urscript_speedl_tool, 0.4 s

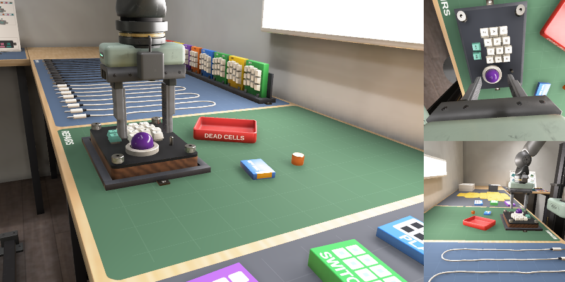R -94 168 529, 1 100 0, 89 -1 45, 58. Base. Camera 235, 1 34 94, 100 -3 0

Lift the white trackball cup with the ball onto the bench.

speedl(in_tool([0.005, -0.012, 0.055, 0.00, 0.00, 0.00]), a=5)
rq_move(120)
set_base([0.000, 0.000, 0.000])
